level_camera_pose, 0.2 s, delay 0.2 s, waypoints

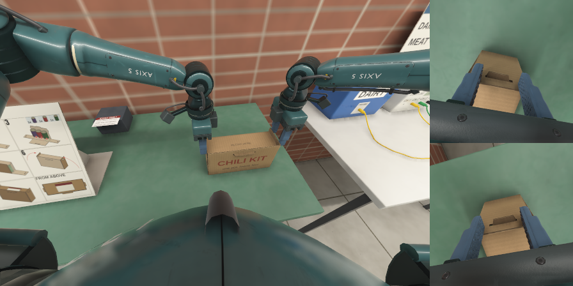R 215 358 355, 3 100 -1, 15 -1 -99, 50. L -40 356 318, -1 100 0, -15 0 99, 50. Base. Head 2 48. Camera 1287, 0 74 67, 100 0 0
R554589339503600499515499401050 L490589329499600500485500599050 B500500500 E500500

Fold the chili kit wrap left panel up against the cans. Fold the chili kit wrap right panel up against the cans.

R560582340498600498507498400050 L481581327499600500493500600050 E499500
